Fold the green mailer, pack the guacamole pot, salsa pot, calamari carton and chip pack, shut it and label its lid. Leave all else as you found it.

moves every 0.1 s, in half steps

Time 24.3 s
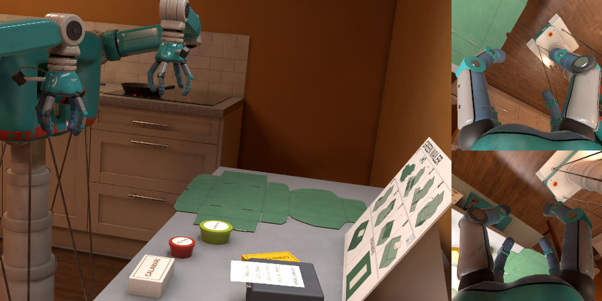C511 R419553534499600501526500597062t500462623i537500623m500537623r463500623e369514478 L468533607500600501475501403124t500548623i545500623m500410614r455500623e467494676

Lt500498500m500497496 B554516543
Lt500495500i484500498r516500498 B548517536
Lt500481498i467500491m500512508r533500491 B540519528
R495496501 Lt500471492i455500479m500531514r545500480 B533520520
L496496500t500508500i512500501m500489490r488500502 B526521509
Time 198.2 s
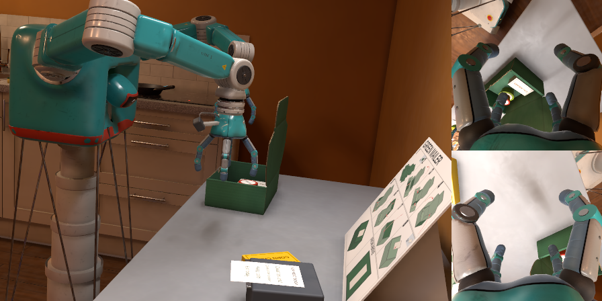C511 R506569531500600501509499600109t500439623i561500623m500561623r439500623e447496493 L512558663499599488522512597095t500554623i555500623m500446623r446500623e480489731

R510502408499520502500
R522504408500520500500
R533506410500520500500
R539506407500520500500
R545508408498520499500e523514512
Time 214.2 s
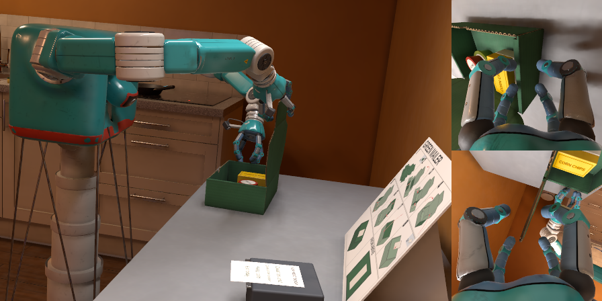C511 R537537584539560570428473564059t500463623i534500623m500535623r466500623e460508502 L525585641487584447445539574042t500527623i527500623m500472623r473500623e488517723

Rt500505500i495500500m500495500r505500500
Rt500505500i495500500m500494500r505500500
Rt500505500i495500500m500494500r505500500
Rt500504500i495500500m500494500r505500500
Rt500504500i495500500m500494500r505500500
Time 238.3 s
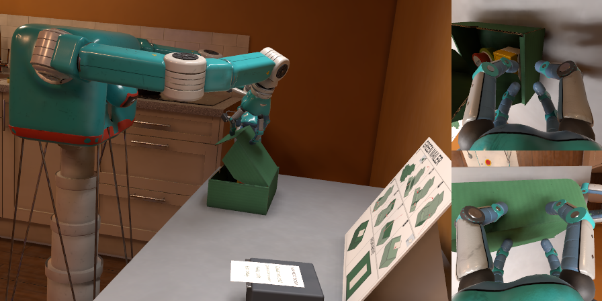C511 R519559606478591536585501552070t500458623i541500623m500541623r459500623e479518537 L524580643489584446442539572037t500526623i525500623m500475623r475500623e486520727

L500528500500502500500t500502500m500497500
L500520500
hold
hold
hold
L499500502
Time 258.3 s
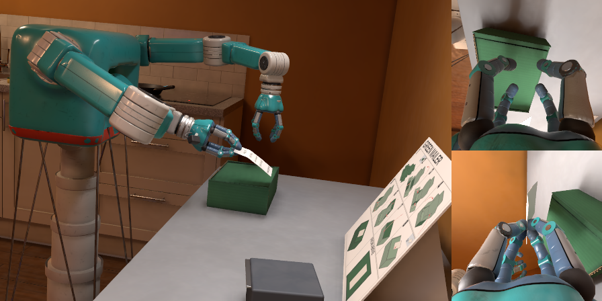C511 R512565580595531496482564575000t500494624i507500623m500507623r493500623e462538510 L536563627500600500572499569042t500528623i528500623m500472623r472500623e493505685

R506496604501504505500i487496492m498488493
R504496591i487496492m498488493
R503498576501502503500i487496492m498488493
R504496560500502504500i487496492m498488493
R503496546501502505500i487496492m498488493
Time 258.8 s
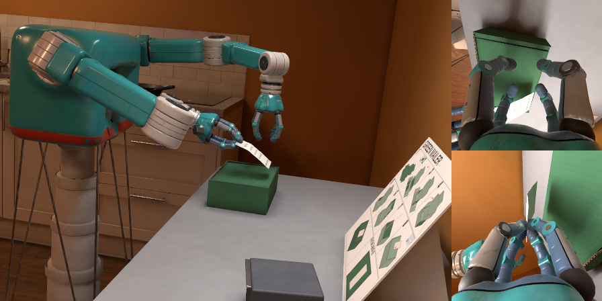C511 R514565603593535493482563575000t500494624i507500623m500507623r493500623e472544535 L536563627500600500572499569042t500528623i528500623m500472623r472500623e493506685

R500500528501502505500i487496492m498488493
R499508513501502505500i487496492m498488493
R500526504500500507500i487496492m498488493
R500544500502498508500i487495492m498488493
R496544500503500507500i487495492m498488493
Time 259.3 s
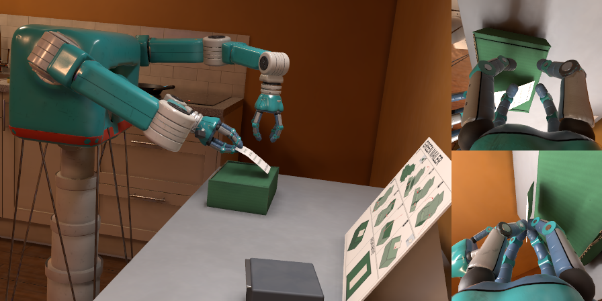C511 R514571607591541492478561576000t500494624i507500623m500507623r493500623e472547539 L536563627500600500572499569042t500528623i528500623m500472623r472500623e493506685

R493536500501500505500i487495492m498488493
R489530503i487495492m498488493
R487524502501500503500i487495492m498488493
R490518501501500505500i487495492m498488493
R492514502501500505500t499512493i487495493m498488494
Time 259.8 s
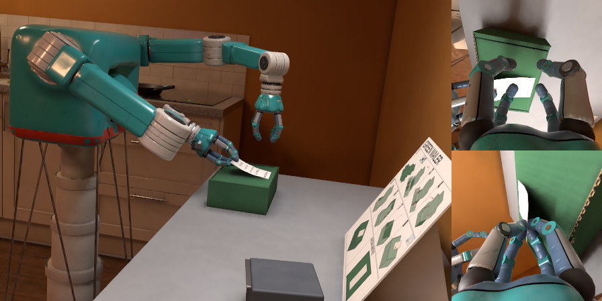C511 R512580607589545493476559577000t500494624i507500623m500507623r493500623e469552539 L536563627500600500572499569042t500528623i528500623m500472623r472500623e493506685

Ri487495493m498488494
Ri487495493m498488494
Ri487495492m498488493
Ri487495492m498488493
Ri487495492m498488493 L496500491500502500500
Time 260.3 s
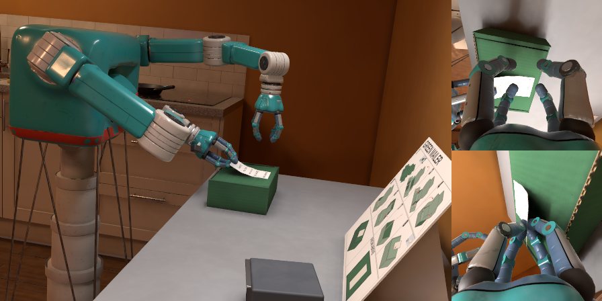C511 R511581608588546493475559577000t500494624i507500623m500507624r493500623e469553539 L536563627500600500572499569042t500528623i528500623m500472623r472500623e493506685

Ri488495492m498489493 L485514454500510500500
Ri488495492m498489493 L474530415500520500500
Ri488494493m498489494 L471536404500520500500e480526413
Ri488494493m498489494 L475534420500516500500e476522418
Ri488494493m498489494 L482534445498512499500
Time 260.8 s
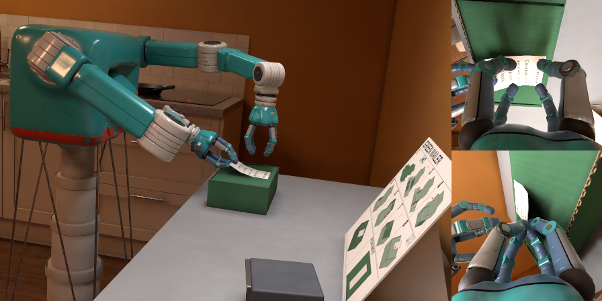C511 R512581607588546493475559577000t500494624i507500623m500507623r493500623e469552539 L531571608500600501581500558042t500528623i528500623m500472623r472500623e489511667

Rt499513492i488494493m498489494 L487534467498508499500
Ri488494493m498489494 L494532487
Ri488494493m498489494 L498530496
Ri488494493m498489494 L498530499
Ri488494493m498489494 L497526501
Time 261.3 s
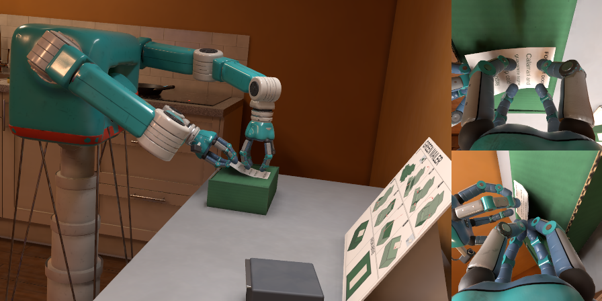C511 R511581608588547493475559577000t500494624i507500623m500507623r493500623e469552539 L530581604500600500583500555042t500528623i528500623m500472623r472500623e487517662

Ri488494493m498489494 L499514502
Ri488494493m498489494
Ri488494493m498489494
Ri488494493m498489494
Ri488494493m498489494 L498500499
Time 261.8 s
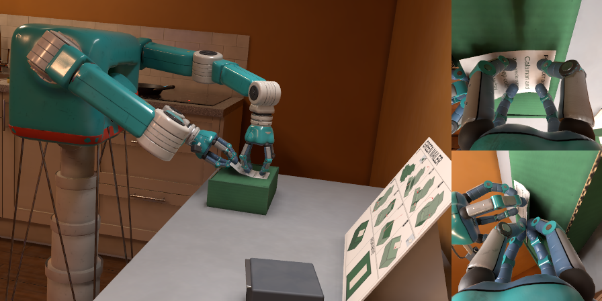C511 R512581608588547493475559577000t500494624i507500623m500507623r493500623e469552539 L530583604500600500583500555041t500528623i528500623m500472623r472500623e487518661

Ri488494493m498489494 L498506499
R497496501500500500500i488494493m498489494 L497510501m500500501
R497496501t499513492i488494493m498489494 L497512501
Rt499513492i487494493m498488494r513501492 L497514501
Rt499513492i487494493m498489494r513501492 L497516501
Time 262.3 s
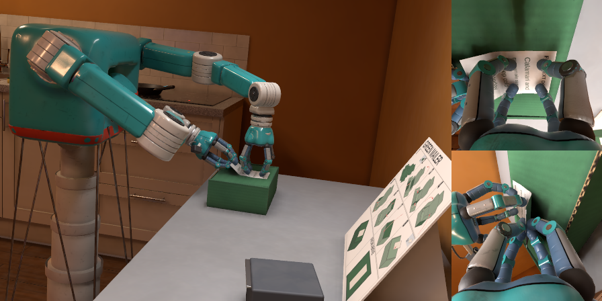C511 R512582608588547493475559577000t500494624i508500623m500507624r493500623e469552539 L530584604500600500583500555041t500528623i528500623m500473623r472500623e487519661

Ri487494493m498488494r514501492 L497518501m500499501
Ri487494493m498488494r514501492 Li500500501
Ri487494493m498489494r514501492
Rt499513492i487494492m498489493
Rt499513492i487494492m498489493
R500498500500500500500i487494493m498489494r514500491 Lm500499502
Rt499513493i487494493m498489494
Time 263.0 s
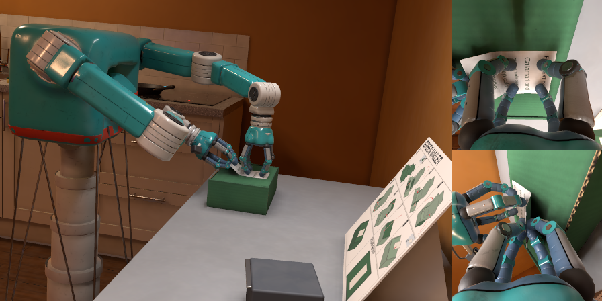C511 R512582608588547493475559577000t500494624i507500623m500507624r493500623e469552539 L530584604500600500583500555041t500528623i528500623m500473623r472500623e487519661

Rt499513493i488494493m498489494 Lr500500501
Rt499513492i488494493m498489494 Li500500501m500498502
R500498500500500500500t499513492i488494493m498489494
Rt499513492i488494493m498489494
Rt499513492i488494493m498489494r515500491
Rt499513492i488494493m498489494r513500492
Rt500512493m500490495r512500493
Rt500505497i495500498m500495498r505500497 Lt500501500
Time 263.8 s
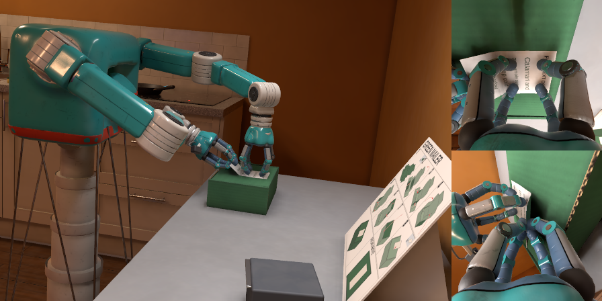C511 R512582608588548493475558577000t500494624i507500623m500507624r493500623e469553539 L530584604500600499583500555041t500528623i528500623m500473623r472500623e487519661

Rt500499500i501500500m500501500r499500500 L498520499m500497502
Rt500498500i503500500m500502500r497500500 Li501500501
Rt500497500i504500500m500503500r496500500
Rt500496500i505500500m500504500r496500500 L497520501
Rt500491499i510500500m500509499r492500500 Lt500500501
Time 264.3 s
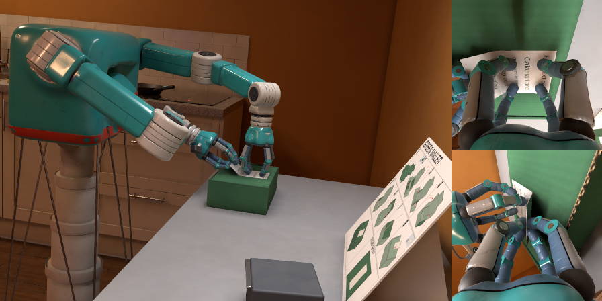C511 R512582608588547493475559577007t500490624i510500623m500510624r489500623e469552539 L530584604500600499583500555041t500528623i528500623m500473623r473500623e487519661

Ri511500500m500510499
Ri511500499m500507499r495500500 Lm500496501
Rt500498500i510500500m500502500r498500500
Lr499500501
R497496493i508500501
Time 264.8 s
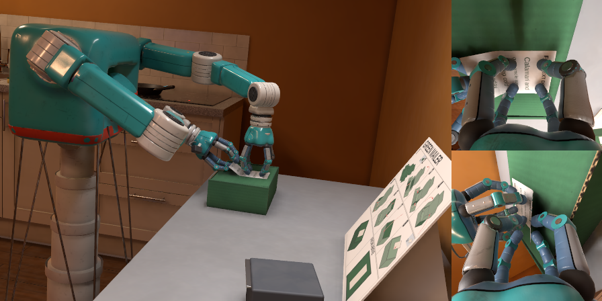C511 R512582608588547493475558577022t500483624i517500621m500518623r483500623e469552539 L530584604501600499583500555041t500528623i528500623m500473623r473500623e487519661

R491494495i507500502m500499500
R489494496 Lm500496501
R486494496498500499500
R484496500i498500501m500496499
R479496504i495500500
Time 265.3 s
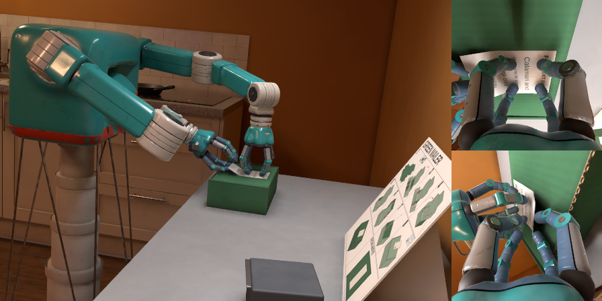C511 R510581608588546492475559577027t500483624i523500623m500522626r483500623e469553539 L530584604501600500583499555041t500528623i528500623m500473623r473500623e487519661

R474496505i494500500m500492497 Lm500495501
R471496506m500495497 Lr498500501
R474498505m500499499 Lt500501500r498500501
R471496506m500501500 Lr498500502
R469496500499500497500 L497522501
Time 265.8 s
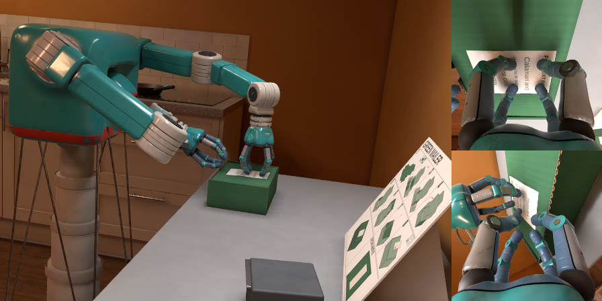C511 R502580609588547493475559577020t500483624i517500623m500516623r483500623e468555541 L530584604501600500583499555042t500528623i528500623m500472623r473500623e487519661

R471494490499500495500
R473492467 Lr497500502
R471490443498502496500 Li499500500
R479492450 Lm500497501
R493496477501500498500
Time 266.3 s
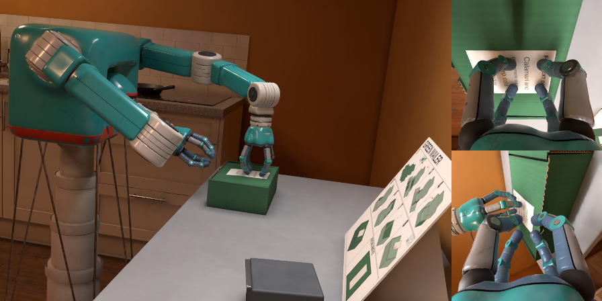C511 R494578600590543492478561576021t500483624i517500623m500516623r483500623e466555534 L530584604501600499583499555043t500528623i528500623m500471623r473500623e487519661

R500498496 Lr496500502
hold
Lm500498501
Lm500498502
hold
R505500499 Lt500501501r495500502
hold
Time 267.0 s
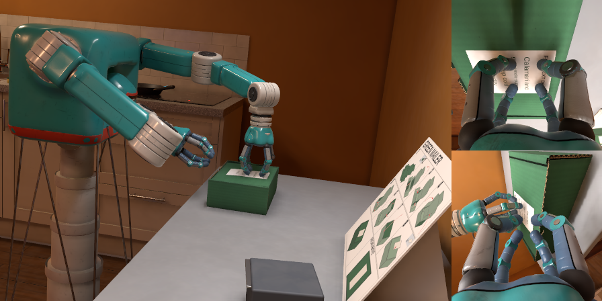C511 R494578600590543492478561576021t500483624i517500623m500516623r483500623e466555533 L530584604501600499583500555043t500528623i528500623m500471623r473500623e487519661

Lm500499501
Li499500500
Li499500500
R503496495 L497518501r494500502
R514486469504500512500 L497498501
R523476442506500525500 L496476502
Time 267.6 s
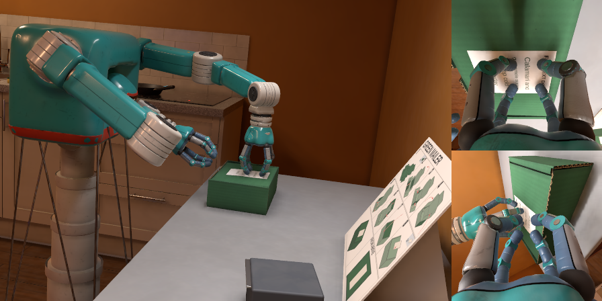C511 R496577595587549493474558577021t500483624i517500623m500516623r483500623e465553530 L530583604500600500583500555044t500528624i527500623m500471624r470500624e487519662

R524470428509500528500 L497466501m500501500r495500502
R520468428509498528500e475446408 L489468503t500499499i501500500r502500499
R520468428510498529500 L471478506m500502499r504500498
R524468428510500529500 L454488510m500501499
R523470430509500528500 L449492511
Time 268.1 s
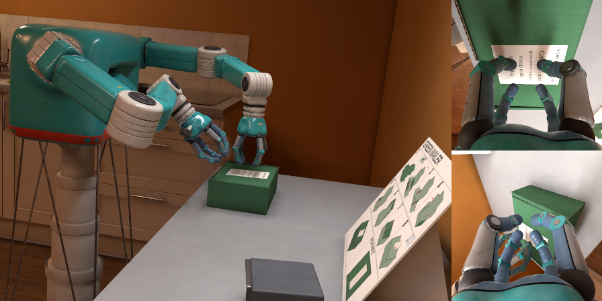C511 R503569575570571499459541582021t500483624i517500623m500516623r483500623e458539505 L522577605500600500583500555041t500528623i528500623m500472623r471500623e490515668

R520470435508500526500 L456496511
R510480460507500516500 L474504505
L490514501e500502500
L499526502
L500530500
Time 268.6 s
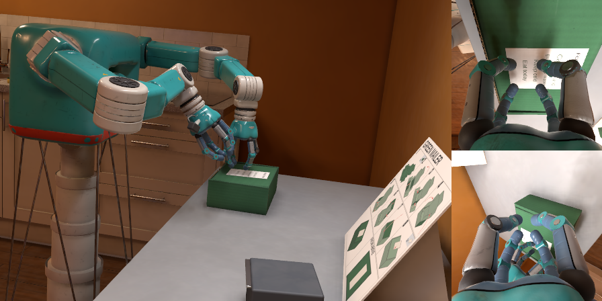C511 R505566568563578502456534583021t500483624i517500623m500516623r483500623e452531497 L518582606500600500583500555042t500528623i528500623m500472623r472500623e491515672

L498520499
hold
L497498501
hold
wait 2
R497496501
